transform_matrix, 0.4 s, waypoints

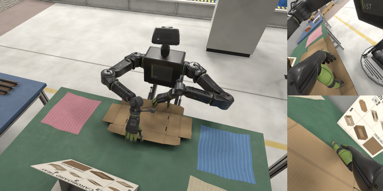R 580 -29 22, -7 -1 -100, 99 8 -7, 0, tips 65 96 80, 23 80 105, 4 84 111, -13 78 106, -32 99 105. L 315 64 41, 0 0 -100, -6 100 0, 76, tips 15 -1 124, 21 -92 125, 4 -93 125, -12 -93 122, -27 -93 108. Base. Camera 1122 217 1014, -64 -23 -73, -31 95 -2
right matrix: -0.082 0.994 -0.072 0.580 0.997 0.081 -0.008 -0.029 -0.002 -0.072 -0.997 0.022; gripper: 0.000; thumb: 0.065 0.096 0.080; index: 0.023 0.080 0.105; middle: 0.004 0.084 0.111; ring: -0.013 0.078 0.106; little: -0.032 0.099 0.105
left matrix: -0.998 -0.058 0.000 0.315 -0.058 0.998 0.000 0.064 0.000 0.000 -1.000 0.041; gripper: 0.076; thumb: 0.015 -0.001 0.124; index: 0.021 -0.092 0.125; middle: 0.004 -0.093 0.125; ring: -0.012 -0.093 0.122; little: -0.027 -0.093 0.108
base: 0.000 0.000 0.000

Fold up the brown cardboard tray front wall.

right matrix: -0.082 0.994 -0.071 0.583 0.997 0.081 -0.007 -0.029 -0.002 -0.071 -0.997 0.010; thumb: 0.064 0.096 0.079; ring: -0.013 0.079 0.106; little: -0.033 0.101 0.105
left matrix: -0.998 -0.057 0.001 0.319 -0.057 0.998 0.001 0.065 -0.001 0.001 -1.000 0.046; little: -0.028 -0.094 0.107
